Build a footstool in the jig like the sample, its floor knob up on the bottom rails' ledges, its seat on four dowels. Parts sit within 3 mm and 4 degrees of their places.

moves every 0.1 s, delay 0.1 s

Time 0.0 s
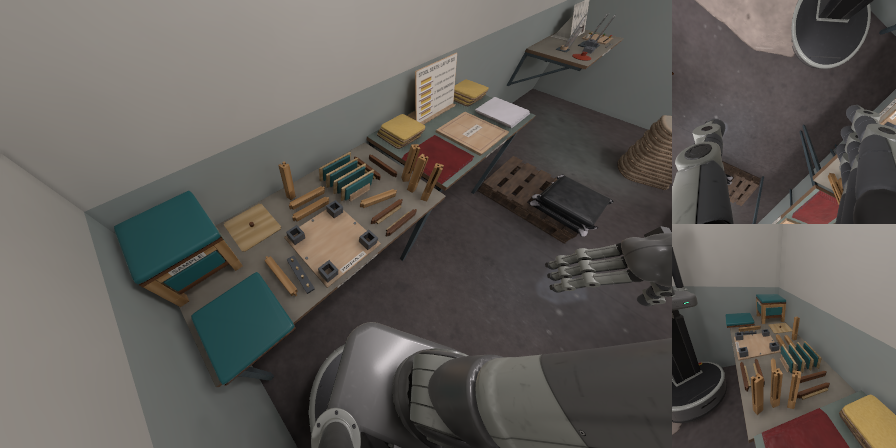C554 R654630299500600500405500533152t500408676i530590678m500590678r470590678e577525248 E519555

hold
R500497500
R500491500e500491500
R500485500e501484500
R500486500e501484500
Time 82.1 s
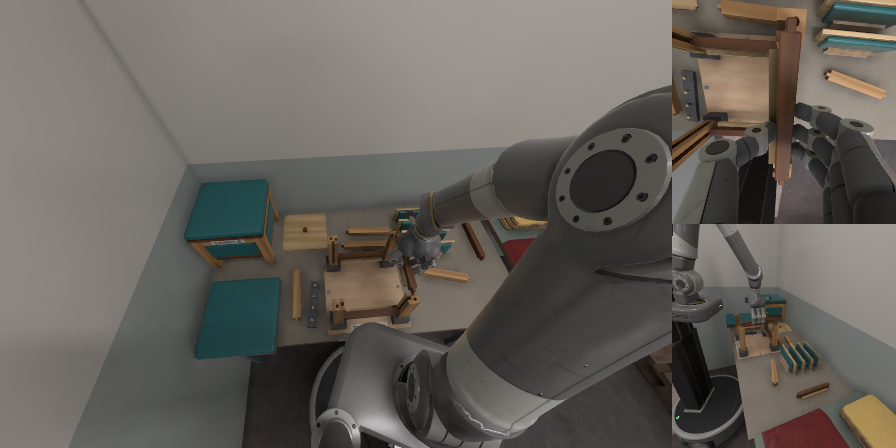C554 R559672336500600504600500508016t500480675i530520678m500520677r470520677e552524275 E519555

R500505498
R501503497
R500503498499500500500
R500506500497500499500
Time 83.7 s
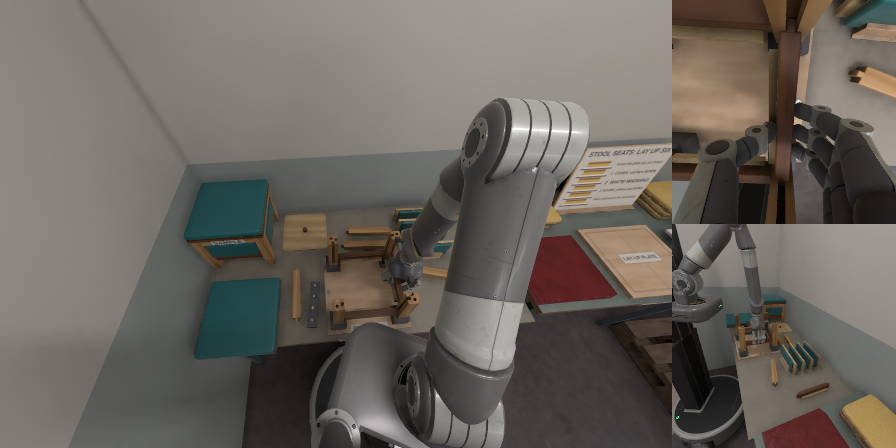C554 R559712335500600500600500508016t500480675i530520678m500520677r470520677e556546314 E519555

R499506500
hold
R500500500
hold
Rt500519492i500490497m500491497r500490497
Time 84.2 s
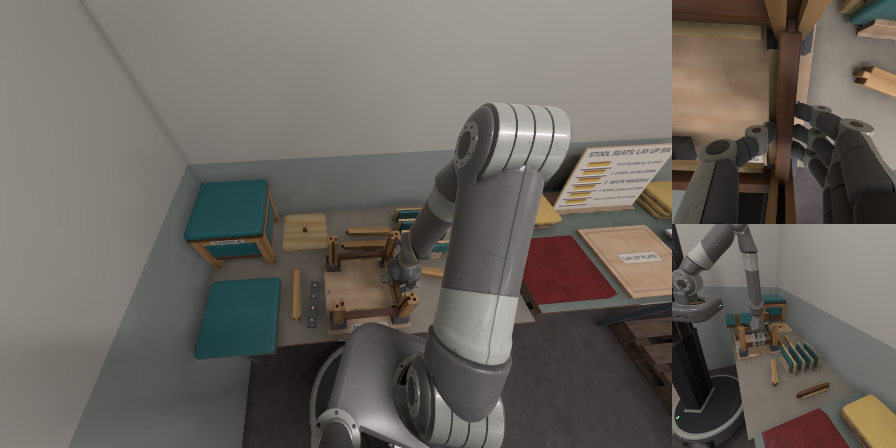C554 R559714335500600500600500508016t500480675i530520678m500520677r470520677e556548316 E519555

R500499500t500507498i500497499m500497499r500497499
Rt500499500i500501500m500501500r500501500
R500499500t500498500i500502500m500502500r500502500
Rt500497500i500503500m500503500r500503500
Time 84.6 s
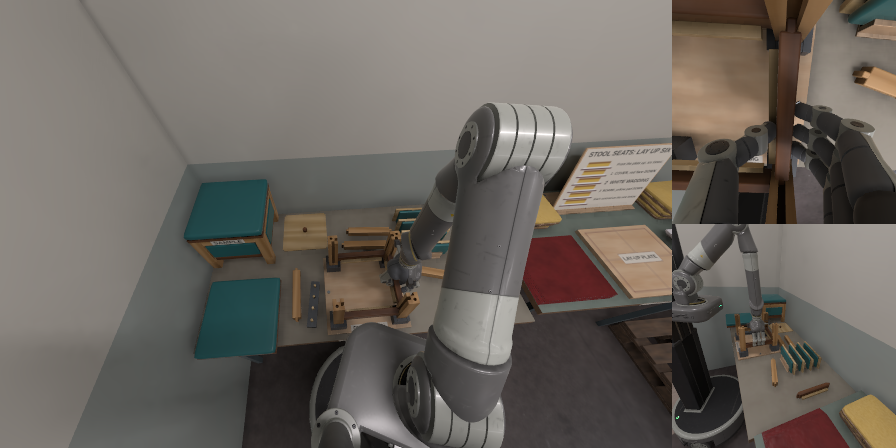C554 R559714335500600500600500508020t500478676i530522678m500522678r470521678e556548316 E519555

R500499500t500496500i500504500m500504500r500504500
R500498500t500486500i500512500m500512500r500512500
R500492500t500484500i500514500m500514500r500514500
R501485500
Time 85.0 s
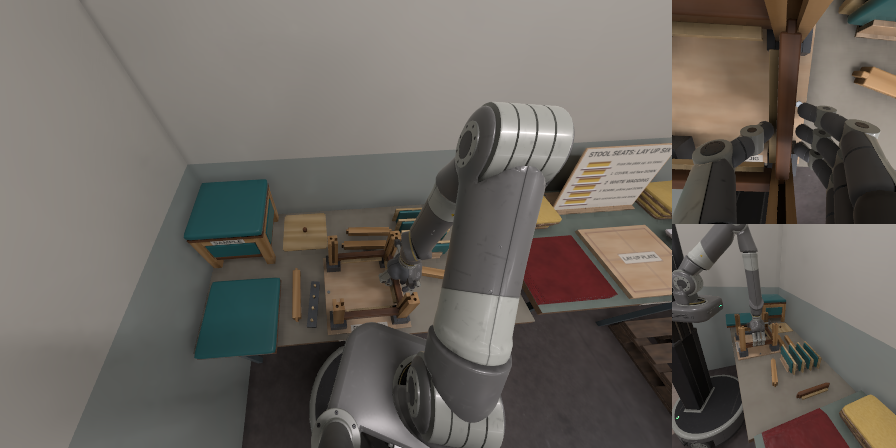C554 R559712335500600500600500508040t500468676i530531678m500531678r470531678e556546314 E519555

R505476502t500492500e506483479
R512472506
R529480514i500501500r500501500
R544492523
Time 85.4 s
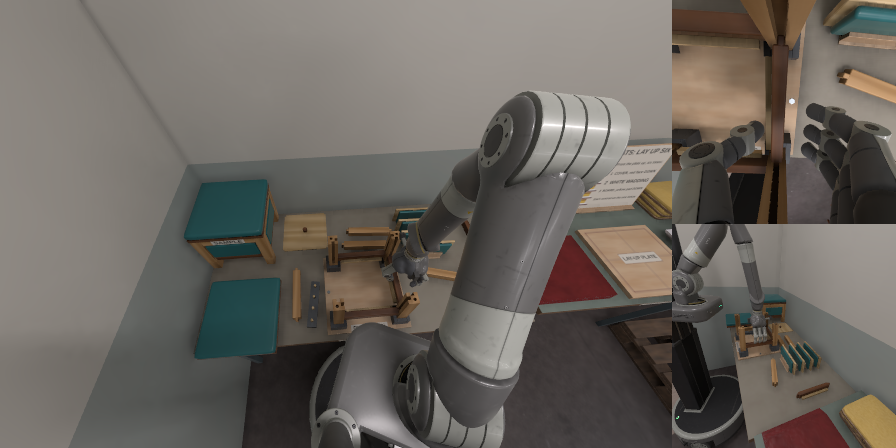C554 R565702339501600501600499508053t500461676i530537678m500537678r470537678e561540306 E519555

R552499528
R554502527
R553502526
R552502527
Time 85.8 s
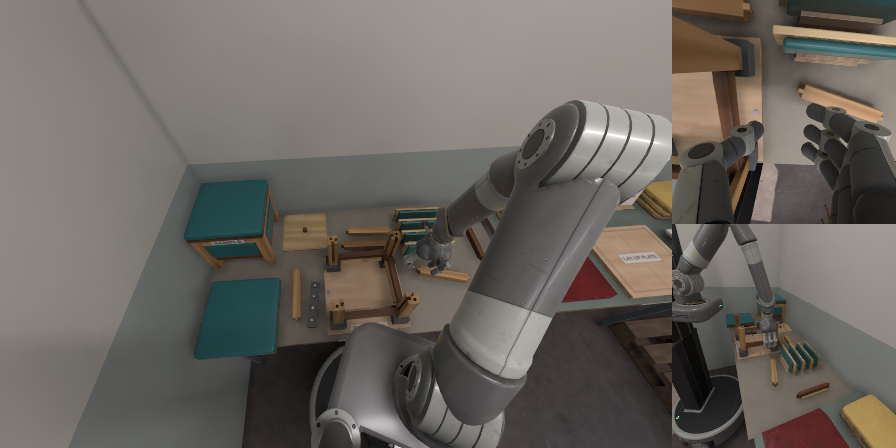C554 R588702350500600500600500508053t500461676i530537678m500537678r470537678e575545307 E519555

R553502528
R553502527
R552502527
R552502527
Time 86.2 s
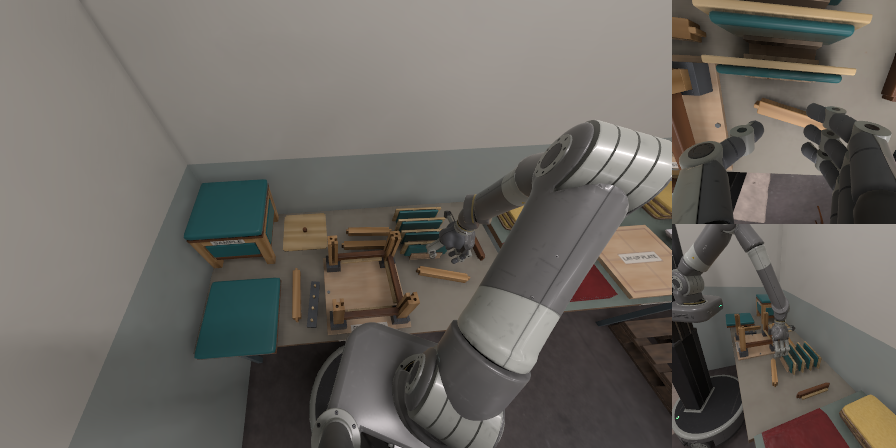C554 R614703364500600500600500508053t500461676i530537678m500537678r470537678e588554310 E519555

R552502527e527525506
R552502527e526528506
R553502527e523531508
R552502527e522534509
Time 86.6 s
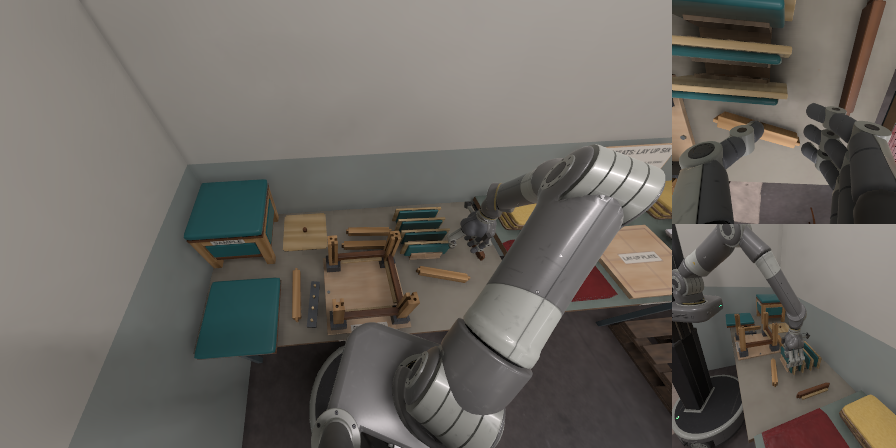C554 R638704376499600500600501508053t500461676i530537678m500537678r470537678e599566313 E519555

R552504527
R551507526
R545514523
R538522520
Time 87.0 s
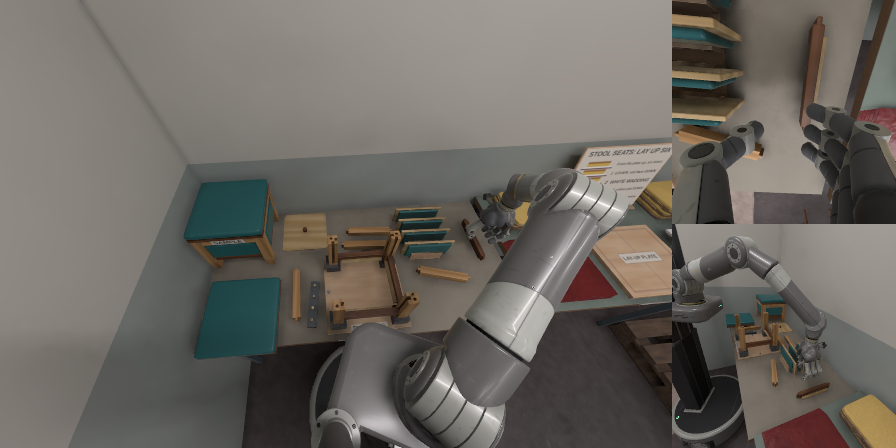C554 R659709386499600499600501508053t500461676i530537678m500537678r470537678e608586318 E519555

R526526514
R513525507
R504517503
R501507501
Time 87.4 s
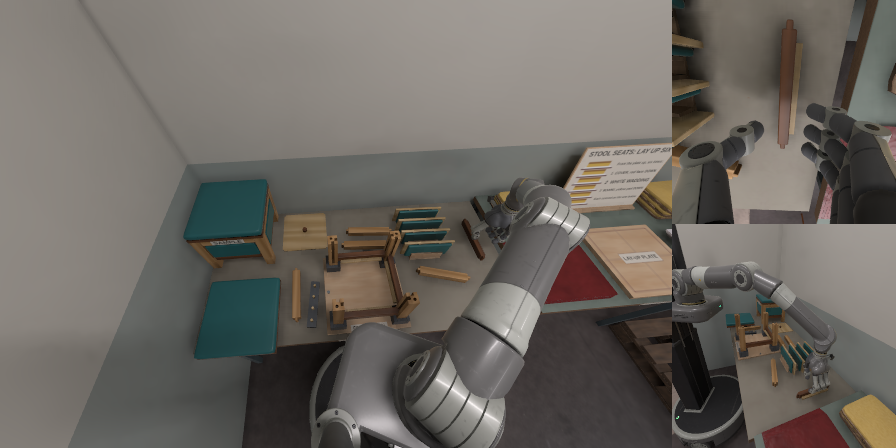C554 R664717389500600500600500508053t500461676i530537678m500537678r470537678e611601320 E519555

R500501500500501499500
hold
Rt500501500i500498500m500499500r500499500
R500507501t500510500i500490500m500491500r500490500
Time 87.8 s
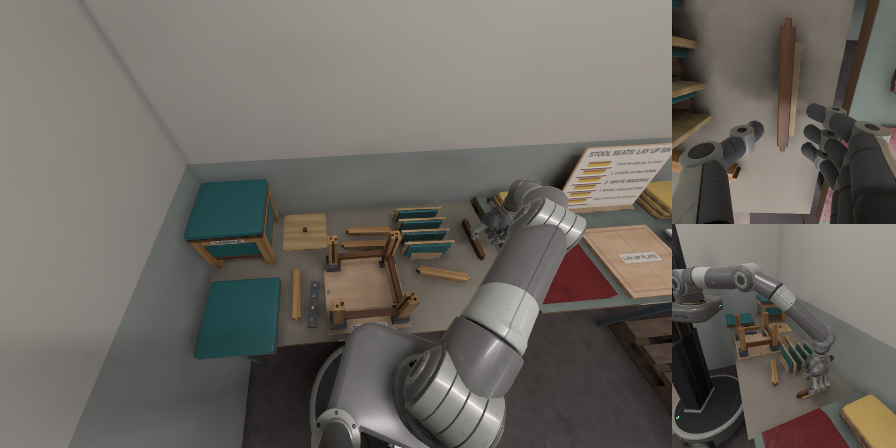C554 R664718389500600500600500507053t500461676i530537678m500537678r470537678e611601321 E519555

R500518501t500512500i500488500m500489500r500488500
R500525500t500512500i500488500m500489500r500488500
R501525500t500512500i500488500m500489500r500488500
R500521500t500511500i500489500m500489500r500489500
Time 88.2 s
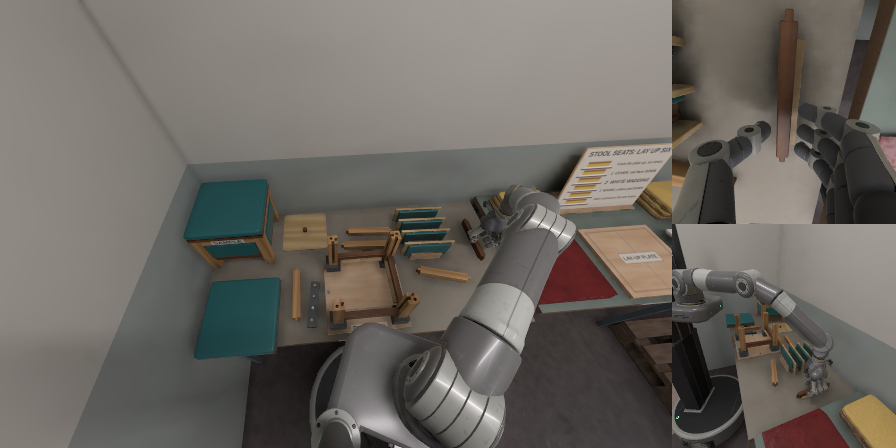C554 R664727389500600499600500507029t500473676i530524678m500525678r470524678e611609322 E519555

R500516500t500505500i500495500m500495500r500495500
R500509500t500505500i500496500m500496500r500496500
Rt500506498i500496499r500496499
Rt500515494i500492497m500494498r500492497
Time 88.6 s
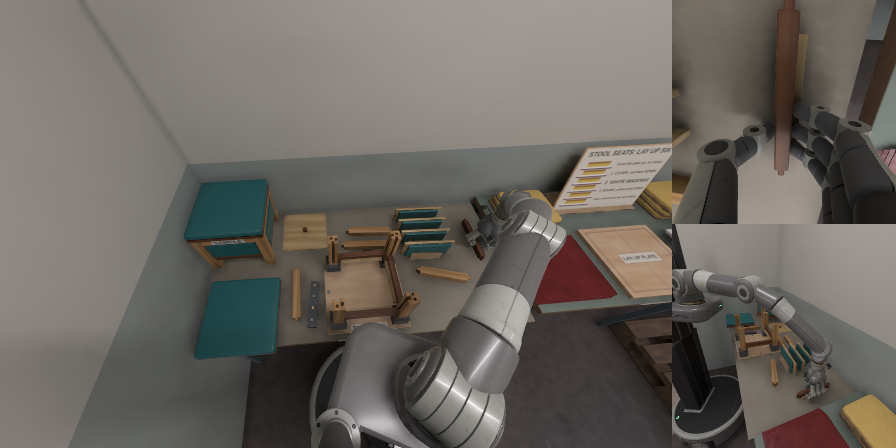C554 R664731390500600500600500507019t500477676i530519678m500519678r470519678e611613322 E519555

Rt500523490i500488495m500490496r500488495
Rt500522491i500489496r500489496
Rt500522491i500489496r500489496
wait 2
R499490499
R497476499
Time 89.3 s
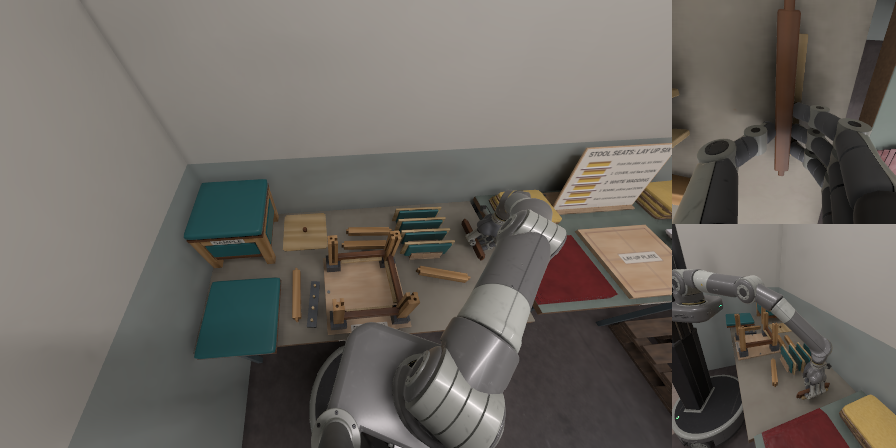C554 R664730389500600500600500507016t500479676i530518678m500518677r470518678e611611322 E519555

R490459496
R480451492
R469451488e488435488
R460457485
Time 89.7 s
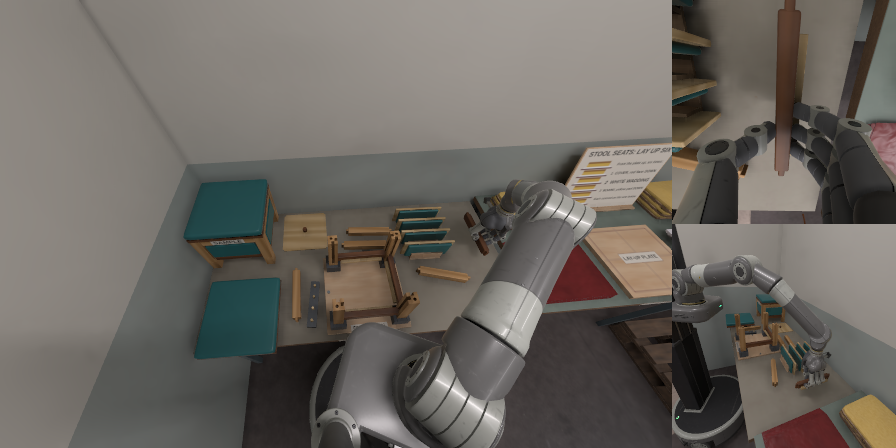C554 R656711386501600500600499507016t500479676i530518678m500518677r470518678e607587319 E519555

R454463482
R449469481
R447474480
R446476479
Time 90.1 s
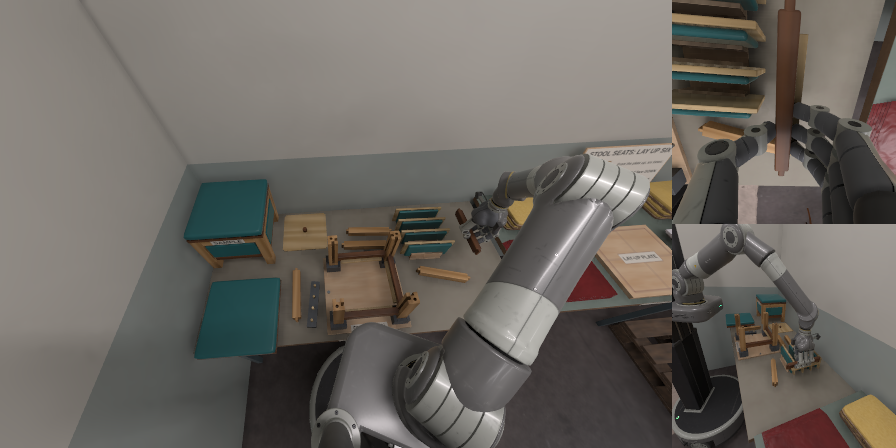C554 R635697378501600501600499507016t500479676i530518678m500518677r470518678e596563313 E519555

R446477479
R446477479
R445477479
R446477480
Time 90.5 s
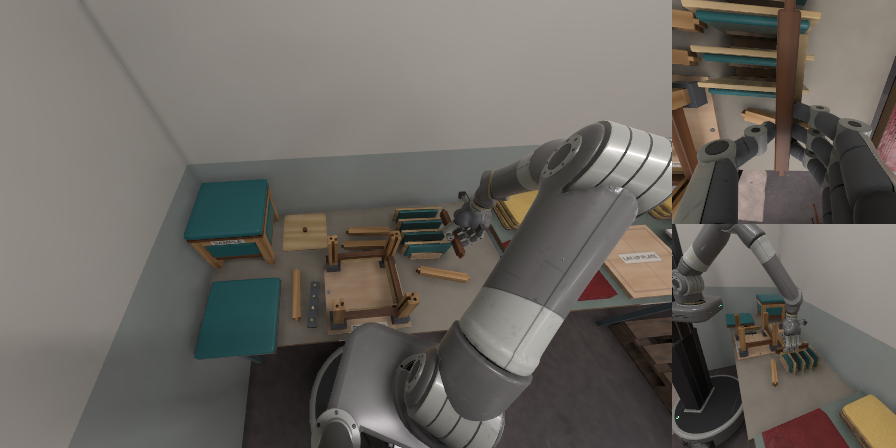C554 R611687369501600500600499507016t500479676i530518678m500518677r470518678e583547305 E519555

R446478480
R446478479e473474477
R446477479
R446477479
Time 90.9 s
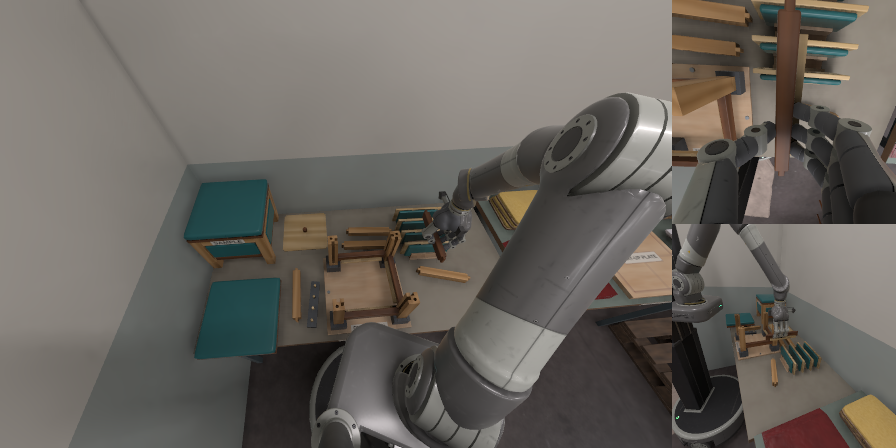C554 R585676359501600500600499507016t500479676i530518678m500518677r470518678e569535295 E519555

R446478480
R446478480
R446477480
R446477479
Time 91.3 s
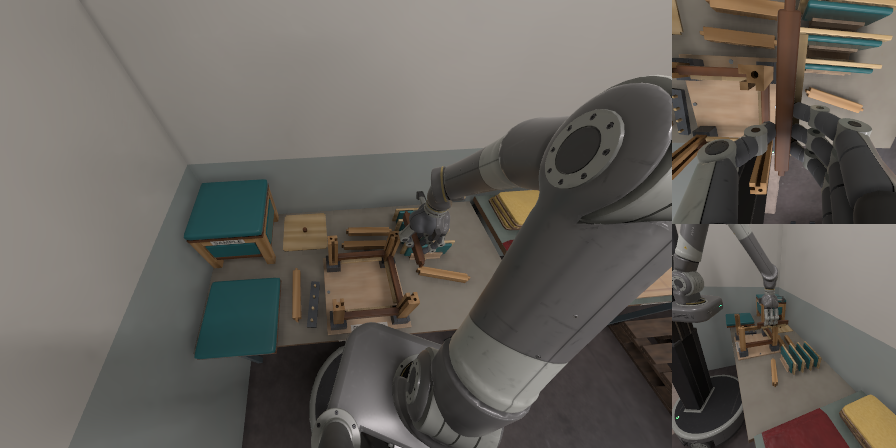C554 R564668351501600500600499507016t500479676i530518678m500518677r470518678e557527283 E519555

R447477479
R446478480
R446478480
R446479480
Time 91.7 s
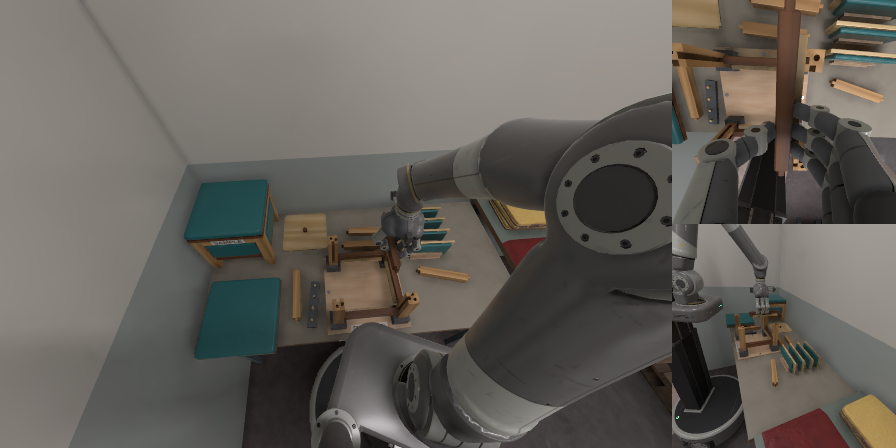C554 R541658342501600500600499507016t500479676i530518678m500518677r470518678e548522269 E519555

R445481479
R444486479
R443495479
R445506480
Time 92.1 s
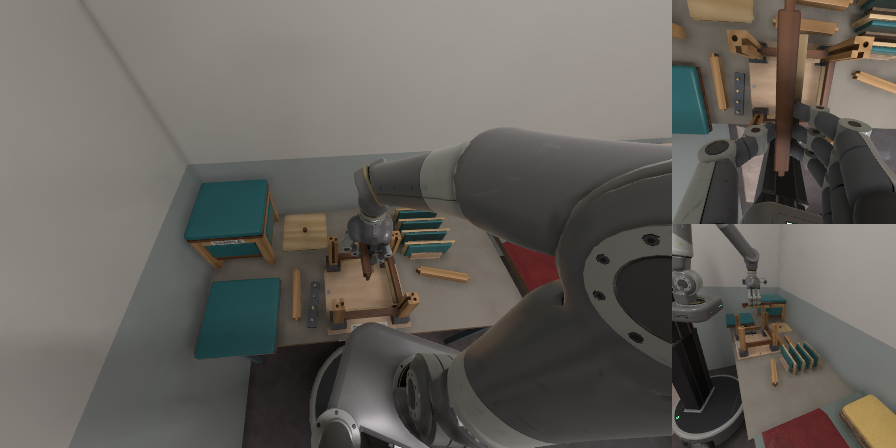C554 R516652333501600500600499507016t500479676i530518678m500518677r470518678e544521261 E519555

R455524483
R467538488500499501500
R482538494
R493529497
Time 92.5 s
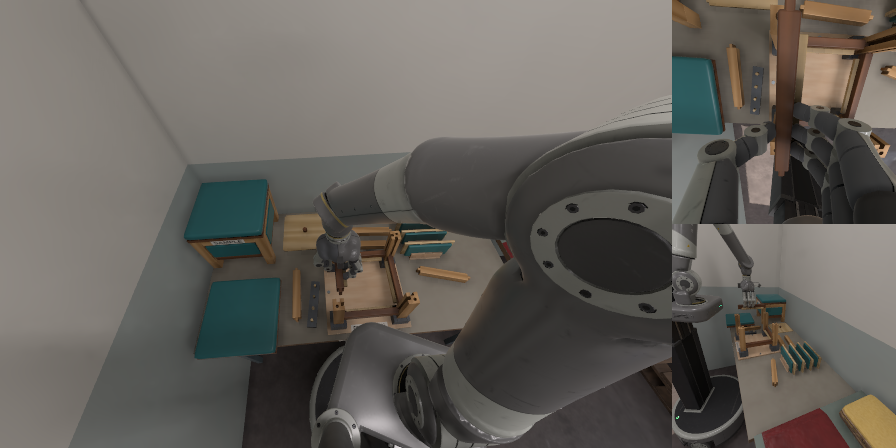C554 R501667327502600500600499508016t500479676i530518678m500518677r470518678e541524273 E519555

R498515499
hold
R500500500
hold
R501501500
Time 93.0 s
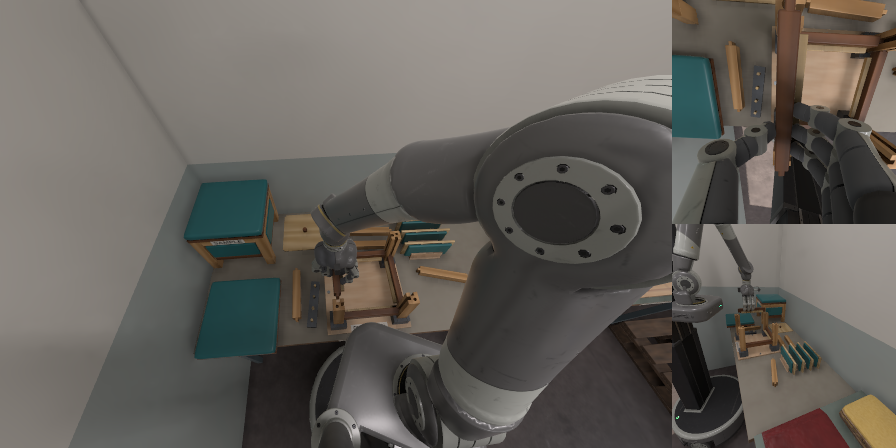C554 R501670327501600500600499508016t500479676i530518678m500518677r470518678e540525277 E519555

R501503500502500500500
R501506501504500499500
R501507500
R500507500
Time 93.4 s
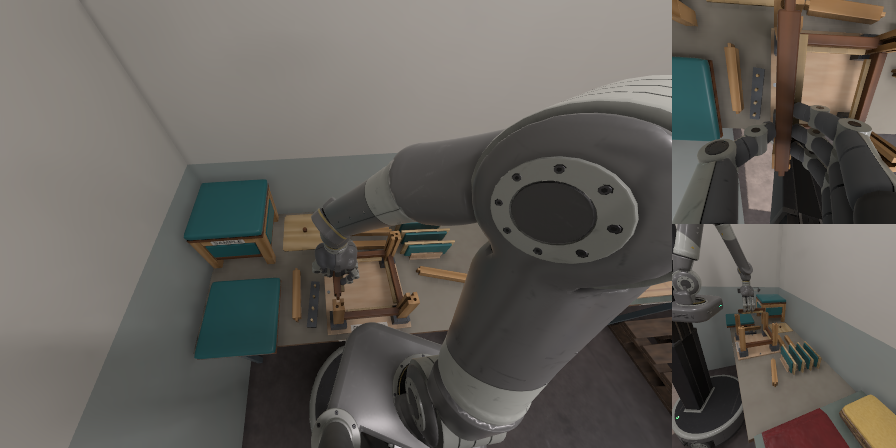C554 R501672327501600503600498508016t500479676i530518678m500518677r470518678e539525278 E519555

R500505499
R500503497
R501503497499500500500
R501506500497500500500
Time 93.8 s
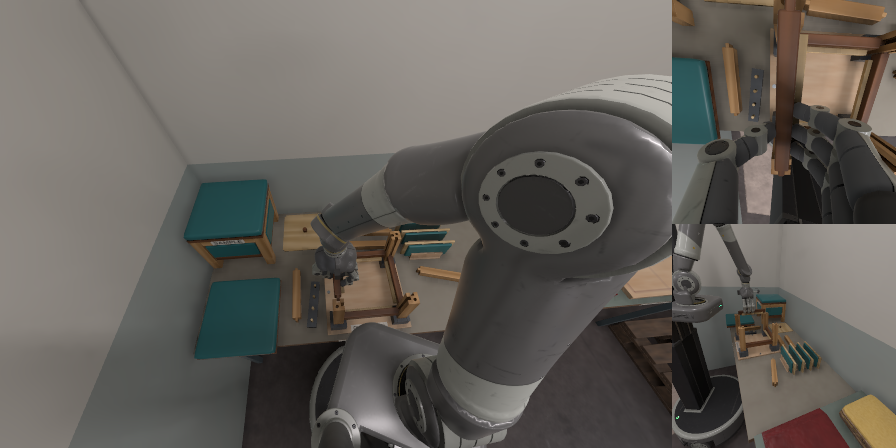C554 R501674326502600503600498508016t500479676i530518678m500518677r470518678e538526279 E519555

R500515502
R500524502499500500500
R499529501e493514530
R500531501500500500500e491516530
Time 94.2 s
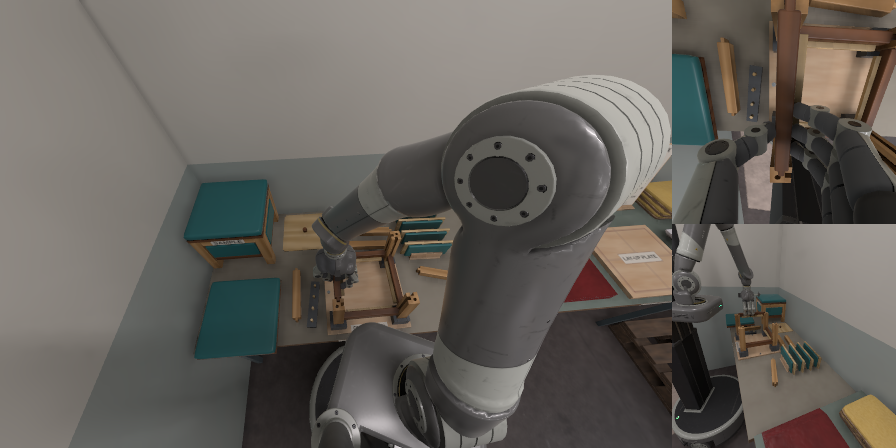C554 R501682327502600500600498508016t500479676i530518678m500518677r470518678e536530290 E519555

R500533500
R500533499
R500532499
R500532500
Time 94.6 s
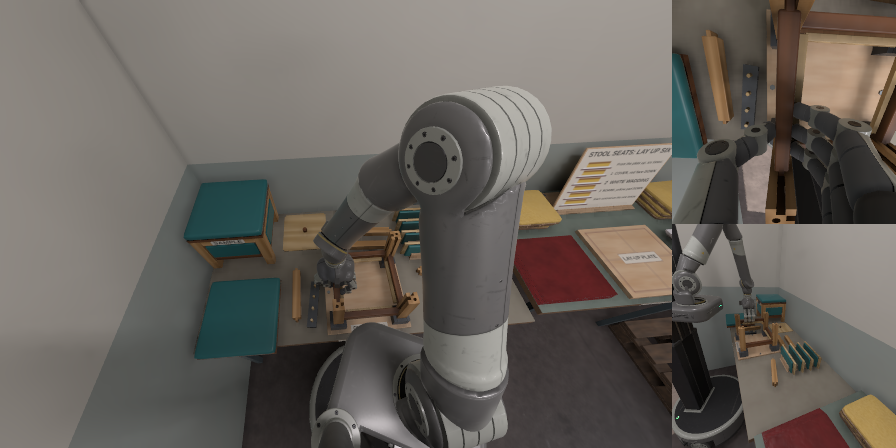C554 R501699327502600499600498508016t500479676i530518678m500518677r470518678e529538302 E519555

R500532500
R500530500
R500522500
R501513500
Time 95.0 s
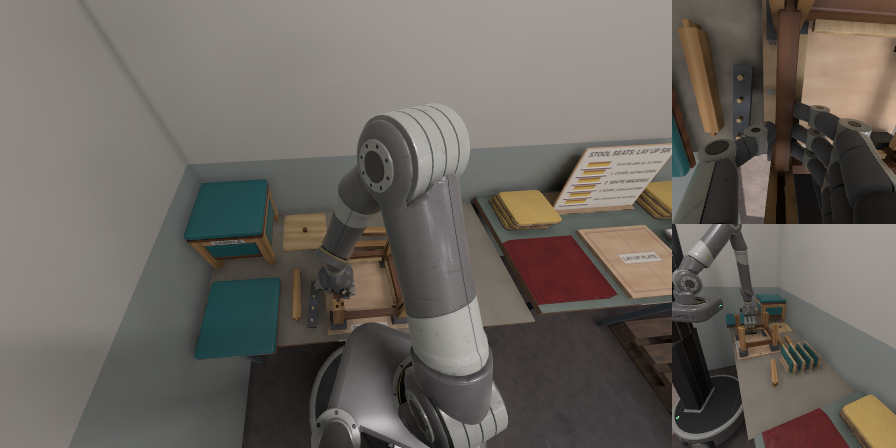C554 R501712327502600499600498508016t500479676i530518678m500518677r470518678e520547310 E519555

R501506500
hold
hold
Rt500516493i500491497m500493497r500491497
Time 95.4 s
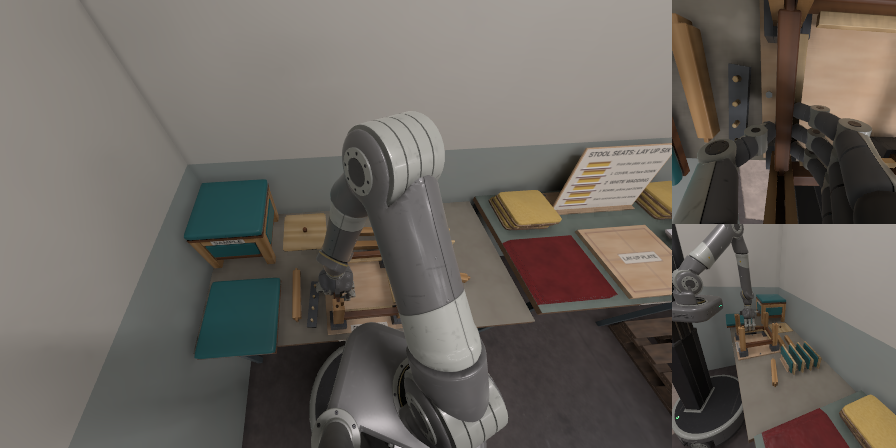C554 R501713327502600500600498508017t500479676i530518678m500519677r470518678e518548310 E519555

R500499500t500506498i500497499m500498499r500497499
Rt500499500i500501500m500501500r500501500
R500499500t500498500i500502500m500502500r500502500
Rt500497500i500503500m500503500r500503500
R500498500t500496500i500504500m500504500r500504500
R500492500t500488500i500512500m500512500r500512500
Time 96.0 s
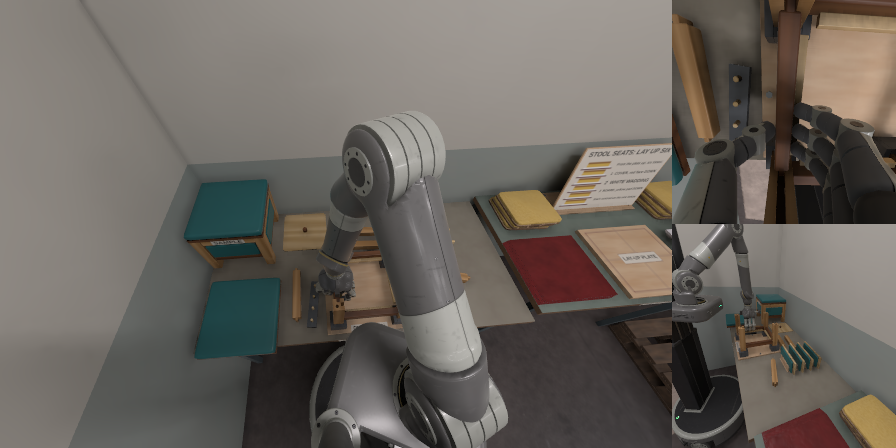C554 R501713327502600500600498508023t500475676i530522678m500522678r470522678e518548310 E519555

R500484500t500485500i500516500m500515501r500516500
R500473500
R500463500m500507500e530476480
R496453502499498500500
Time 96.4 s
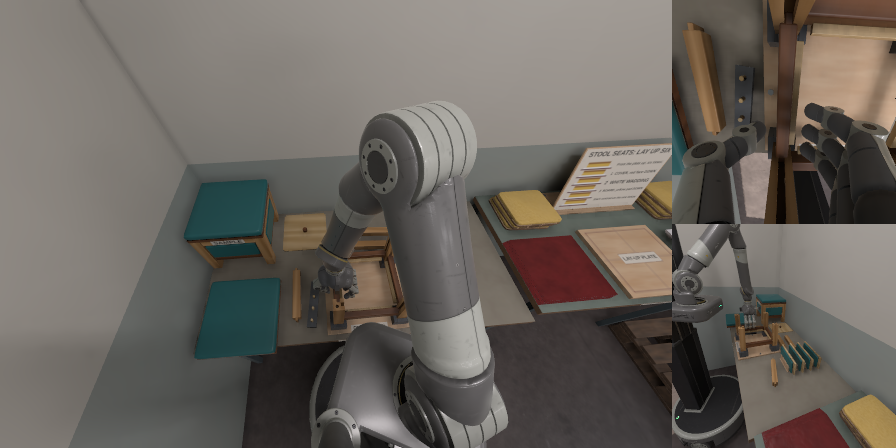C554 R501701327502600500600498508051t500462676i530537678m500536678r470537678e527540303 E519555

R490448507499495500500
R477453516500488500500m500501500
R465465525499481500500
R458480534499476500500
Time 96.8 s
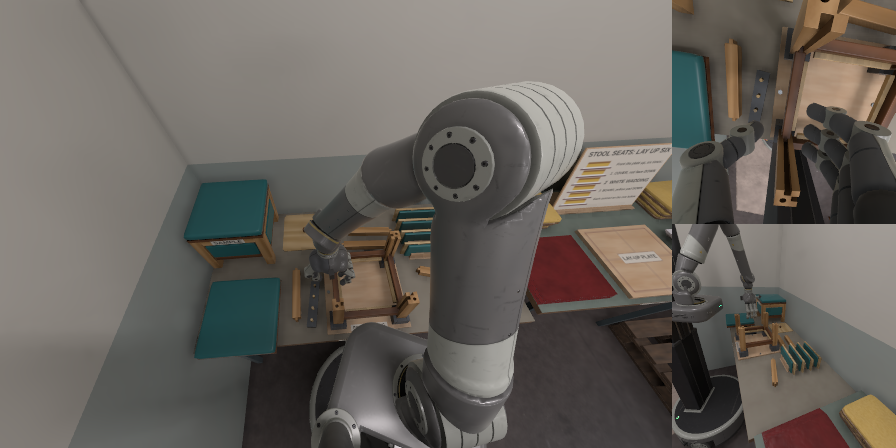C554 R492681334502600501597498525053t500460676i530538678m500537678r470538678e534533295 E519555

R457493540499473500500
R459503544499472500500
R463509547500471501500
R468513549500471501500
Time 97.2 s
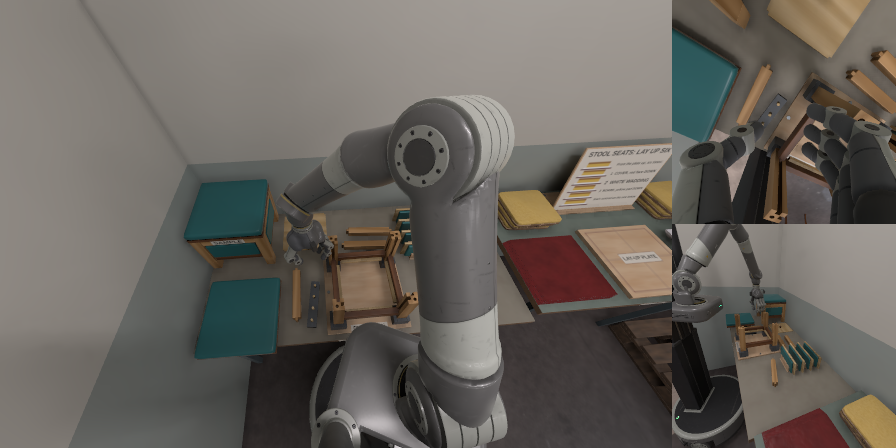C554 R474681352502600500578499563054t500460676i530538678m500537678r470538678e530543309 E519555

R473515551500471501500e493539539
R478517553501472501500e495541537
R484519555501472501500
R488520555501473501500
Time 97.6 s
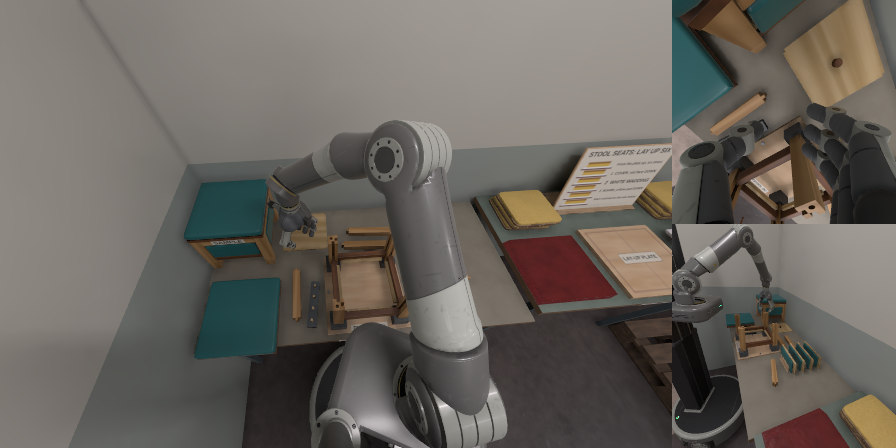C554 R464689375501600499544500590054t500460676i530538678m500537678r470538678e527562326 E519555

R492522555501474501500
R497527554501475501500
R501533550501477501500
R503539542501482500500
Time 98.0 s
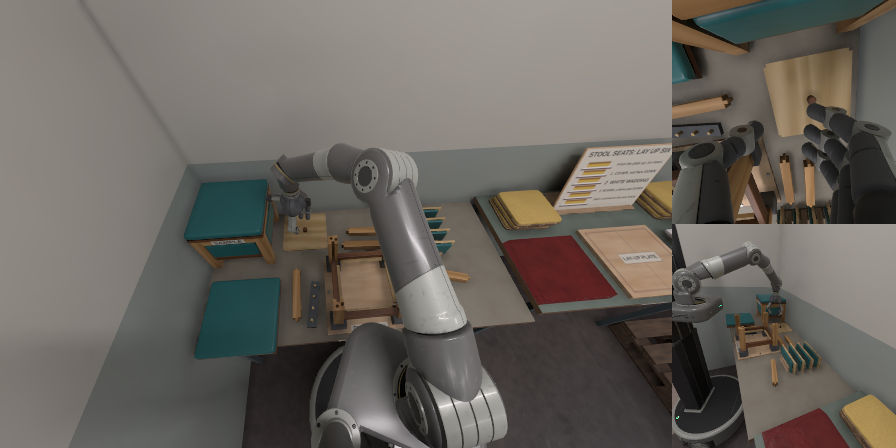C554 R463700399500600499507501600054t500460676i530538678m500537678r470538678e523584337 E519555

R503543533501486500500
R502539520502491501500
R501530509502496501500
R501514503
